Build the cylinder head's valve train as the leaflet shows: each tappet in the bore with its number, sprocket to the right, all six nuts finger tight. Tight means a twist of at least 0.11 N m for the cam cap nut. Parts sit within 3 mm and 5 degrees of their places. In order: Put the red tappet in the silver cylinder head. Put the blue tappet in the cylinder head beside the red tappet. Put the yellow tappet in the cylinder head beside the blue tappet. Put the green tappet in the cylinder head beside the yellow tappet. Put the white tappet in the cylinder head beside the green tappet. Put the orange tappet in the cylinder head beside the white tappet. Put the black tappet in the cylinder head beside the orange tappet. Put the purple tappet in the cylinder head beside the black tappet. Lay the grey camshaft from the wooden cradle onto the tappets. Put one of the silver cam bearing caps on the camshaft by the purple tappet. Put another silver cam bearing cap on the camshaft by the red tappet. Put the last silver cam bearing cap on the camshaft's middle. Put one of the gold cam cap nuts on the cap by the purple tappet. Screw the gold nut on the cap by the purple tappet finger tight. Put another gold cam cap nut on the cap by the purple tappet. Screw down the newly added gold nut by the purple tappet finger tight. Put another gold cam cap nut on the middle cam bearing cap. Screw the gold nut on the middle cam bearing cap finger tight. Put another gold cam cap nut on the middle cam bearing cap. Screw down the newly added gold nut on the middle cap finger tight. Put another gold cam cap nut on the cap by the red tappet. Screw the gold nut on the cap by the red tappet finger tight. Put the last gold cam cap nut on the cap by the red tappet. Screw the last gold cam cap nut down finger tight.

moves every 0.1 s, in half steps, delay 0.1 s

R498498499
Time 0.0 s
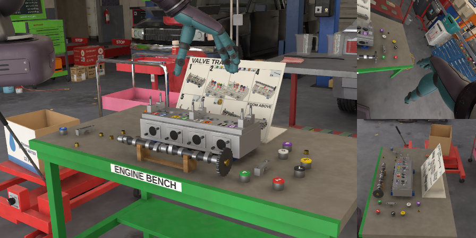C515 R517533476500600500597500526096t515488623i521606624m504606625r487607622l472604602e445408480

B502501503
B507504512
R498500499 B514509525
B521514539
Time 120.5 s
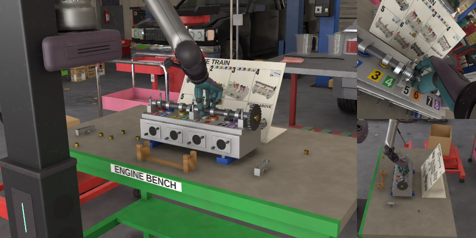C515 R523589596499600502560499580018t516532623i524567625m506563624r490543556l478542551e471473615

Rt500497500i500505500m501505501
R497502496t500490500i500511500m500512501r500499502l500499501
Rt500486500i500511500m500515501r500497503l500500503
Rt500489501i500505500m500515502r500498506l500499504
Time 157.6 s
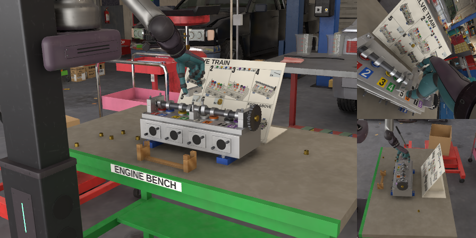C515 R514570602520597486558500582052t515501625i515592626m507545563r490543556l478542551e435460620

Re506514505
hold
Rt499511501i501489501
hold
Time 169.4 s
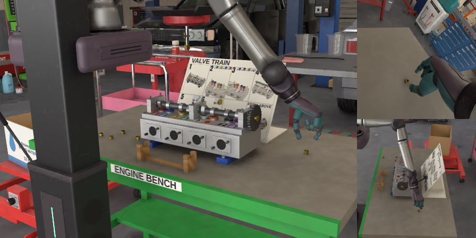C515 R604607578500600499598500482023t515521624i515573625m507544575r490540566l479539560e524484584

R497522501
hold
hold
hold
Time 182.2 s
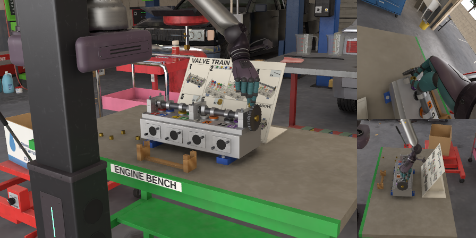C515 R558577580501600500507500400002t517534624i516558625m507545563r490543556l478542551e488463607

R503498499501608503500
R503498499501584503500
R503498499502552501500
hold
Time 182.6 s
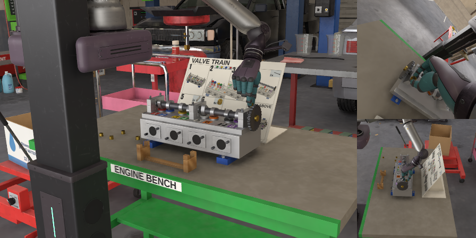C515 R558577581500600500449500414002t516534624i516558625m507545563r490543556l478542551e501469602

hold
hold
R501498498500500500500
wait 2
R501498498500496500500t501506498i501495498
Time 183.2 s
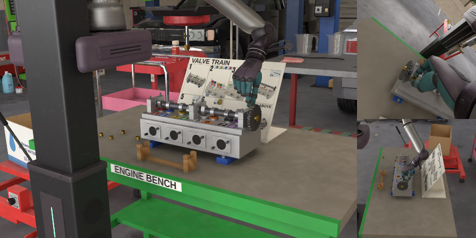C515 R559577581500600500443500418002t516534624i516558625m507545563r490543556l478542551e504470601

R499498497500490500500t501500500i500499500
R499498497500474500500t500498500i500502500
R499496497500456500500t500496500i499504500
R499494497500424500500t500493500i500506500m500500502r500499502l500499501
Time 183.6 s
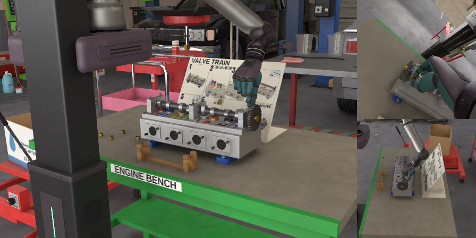C515 R559577581500600500450500414005t516533625i516560626m507545563r490543556l478542551e503470601

R499494497500394500500t499494500i499506500m500497504r500500504l500499504
R499494497500370500500t499497500m500500505r500499504l500499503
R498496499500358500500m500498506r500498507l501499505e415446523
R498496499500354500500m499500507r500498505l501499504
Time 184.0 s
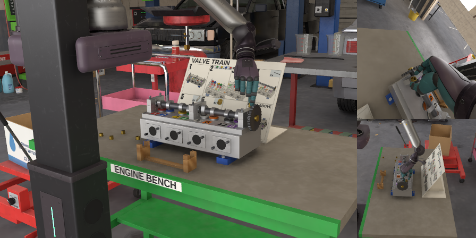C515 R559577580500600500506500400013t515527624i515567626m507544567r490542560l478540554e492465606

R498498499501352498500i500499500r500499504l501499504
R498498499499352497500m499501504r500500502
R496500498499352497500i500501500
R496500498500352500500r500500501l500500501
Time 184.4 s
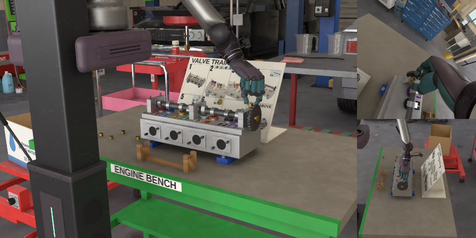C515 R559576580500600500578500438012t515527624i515566625m506543573r490540565l479539559e482456607

R496500498500352500500e538504487
R496500498502352501500
R496500498502352501500e574536481
R495500497502354501500
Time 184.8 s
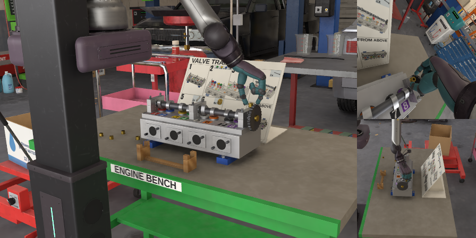C515 R559576581500600499598500518013t515527624i515567625m506544574r490540566l478539560e486455605

R496500496504354502500e591548469
R497500496504354502500
R498500495504352502500
R499500493502352501500e576562464
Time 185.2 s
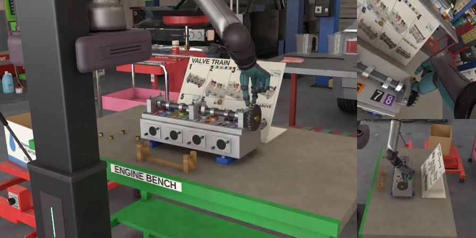C515 R559576581501600499553500585013t515527624i515567625m506544574r490540566l478539560e500463600

R499500493501352503500
R499500493499352502500
R500500496499352502500
R501500494499354502500e521564495
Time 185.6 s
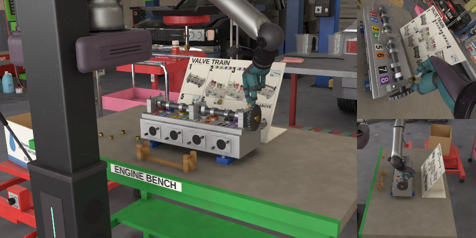C515 R559576581501600500471500596013t515527624i515567625m506544574r490540566l478539560e511472596

R500500496499354502500
R500500496499354502500
R501500498499352502500
R501500498499352502500
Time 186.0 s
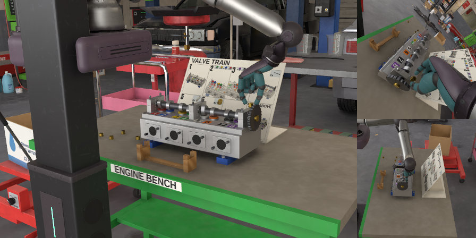C515 R559576580500600500410500543012t515528624i515567625m506544574r490540566l478539560e513482596

R500500500499354502500
R498502499500354500500e429540554
R499502502500354500500
R498504499500352500500
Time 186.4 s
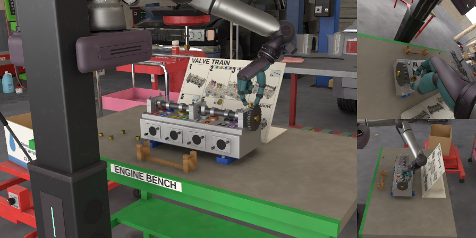C515 R559577580500600500408500461012t515528624i515567625m506544574r490540566l478539560e505488602

R500502500498352499500
R498502499498352499500
R500500500499352497500
R498500499499356497500
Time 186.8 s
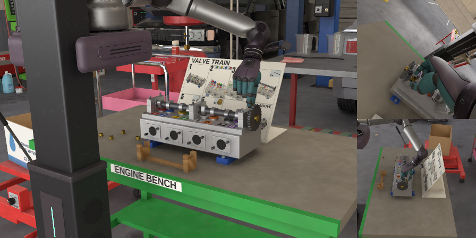C515 R559577581499600501467500405012t515528624i515567625m506544574r490540566l478539560e487491612

R499498497499362497500
R499498497499380497500
R501496498499402497500
R502498496499438497500
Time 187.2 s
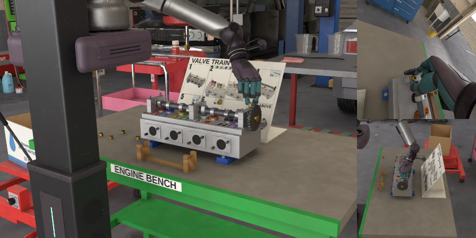C515 R558577581499600500541501409012t515528624i515566625m506544574r490540566l478539560e468486617

hold
hold
hold
hold
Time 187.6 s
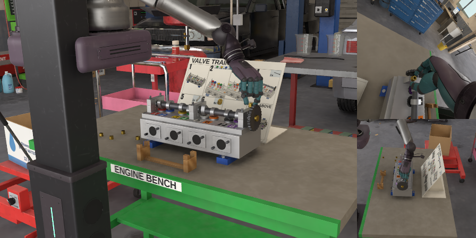C515 R559577581500600500559500419012t515528624i515565625m506544574r490540566l478539560e465482617

R499500497i499502501
Rt500505500i500497501
R499500497500502500500
R500500496500506500500t500505500i501494500
R502500496500510500500t500504500i501493499
